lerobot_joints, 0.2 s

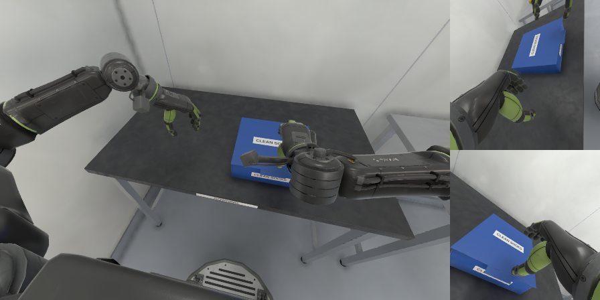R joints 87 34 -89 139 25 -104 96, 438 -76 995, 43 0 -90, 90 -1 43, 83, tips 15 -2 125, 22 96 125, 4 96 126, -12 96 121, -27 96 107. L joints 82 65 -71 111 95 -66 -7, 462 219 989, 0 0 -100, -62 78 0, 52, tips 15 -13 124, 21 -80 125, 4 -80 126, -12 -81 121, -28 -83 109. Torso joints 379. Base. Head 11 49. Camera 99 17 1345, 64 13 -75, 20 -98 0
{"right_j1.pos": 86.6, "right_j2.pos": 33.7, "right_j3.pos": -89.4, "right_j4.pos": 138.8, "right_j5.pos": 25.0, "right_j6.pos": -104.2, "right_j7.pos": 96.0, "right_grip.pos": 87, "right_thumb_x.pos": 14.6, "right_thumb_y.pos": -2.4, "right_thumb_z.pos": 124.5, "right_index_x.pos": 21.5, "right_index_y.pos": 96.0, "right_index_z.pos": 125.3, "right_middle_x.pos": 3.7, "right_middle_y.pos": 96.0, "right_middle_z.pos": 125.6, "right_ring_x.pos": -12.4, "right_ring_y.pos": 96.2, "right_ring_z.pos": 121.5, "right_little_x.pos": -27.3, "right_little_y.pos": 95.8, "right_little_z.pos": 106.7, "left_j1.pos": 82.1, "left_j2.pos": 64.8, "left_j3.pos": -70.9, "left_j4.pos": 110.7, "left_j5.pos": 94.8, "left_j6.pos": -65.6, "left_j7.pos": -6.8, "left_grip.pos": 54, "left_thumb_x.pos": 14.8, "left_thumb_y.pos": -12.9, "left_thumb_z.pos": 124.4, "left_index_x.pos": 20.7, "left_index_y.pos": -80.3, "left_index_z.pos": 125.5, "left_middle_x.pos": 4.2, "left_middle_y.pos": -80.0, "left_middle_z.pos": 125.7, "left_ring_x.pos": -12.3, "left_ring_y.pos": -80.8, "left_ring_z.pos": 121.4, "left_little_x.pos": -27.7, "left_little_y.pos": -82.6, "left_little_z.pos": 109.3, "t1.pos": 378.8, "forward.pos": 0.0, "left.pos": 0.0, "turn_left.pos": 0.0, "pan.pos": 11.5, "tilt.pos": 48.8}

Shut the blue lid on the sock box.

{"right_j1.pos": 86.6, "right_j2.pos": 34.0, "right_j3.pos": -89.4, "right_j4.pos": 138.8, "right_j5.pos": 25.0, "right_j6.pos": -104.1, "right_j7.pos": 95.9, "right_grip.pos": 87, "right_thumb_x.pos": 14.7, "right_thumb_y.pos": -2.3, "right_thumb_z.pos": 124.6, "right_index_x.pos": 21.6, "right_index_y.pos": 95.4, "right_index_z.pos": 125.9, "right_middle_x.pos": 3.7, "right_middle_y.pos": 96.2, "right_middle_z.pos": 125.6, "right_ring_x.pos": -12.4, "right_ring_y.pos": 96.3, "right_ring_z.pos": 121.5, "right_little_x.pos": -27.4, "right_little_y.pos": 97.0, "right_little_z.pos": 106.1, "left_j1.pos": 82.2, "left_j2.pos": 64.8, "left_j3.pos": -70.9, "left_j4.pos": 110.7, "left_j5.pos": 94.8, "left_j6.pos": -65.6, "left_j7.pos": -6.8, "left_grip.pos": 55, "left_thumb_x.pos": 14.8, "left_thumb_y.pos": -13.0, "left_thumb_z.pos": 124.4, "left_index_x.pos": 20.7, "left_index_y.pos": -79.8, "left_index_z.pos": 125.5, "left_middle_x.pos": 4.2, "left_middle_y.pos": -80.1, "left_middle_z.pos": 125.7, "left_ring_x.pos": -12.3, "left_ring_y.pos": -81.0, "left_ring_z.pos": 121.4, "left_little_x.pos": -27.7, "left_little_y.pos": -82.8, "left_little_z.pos": 109.3, "t1.pos": 378.8, "forward.pos": 0.0, "left.pos": 0.0, "turn_left.pos": 0.0, "pan.pos": 11.4, "tilt.pos": 48.7}
